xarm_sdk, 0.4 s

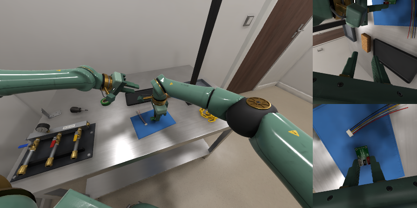R 531 123 829, 0 9 -100, 84 54 4, 24. L 560 248 972, 63 -55 -55, -7 66 -75, 32. Camera 185 24 1282, 68 20 -70, 28 -96 0
right.set_servo_cartesian([530.8, 122.6, 829.3, 177.4, -4.2, 123.0])
right.set_gripper_position(184)
left.set_servo_cartesian([560.3, 247.5, 971.7, -126.4, 22.1, -146.7])
left.set_gripper_position(248)

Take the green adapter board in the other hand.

right.set_servo_cartesian([592.5, 123.7, 891.6, 155.5, -29.2, 135.0])
right.set_gripper_position(0)
left.set_servo_cartesian([574.7, 182.1, 949.0, -130.9, 27.6, -149.1])
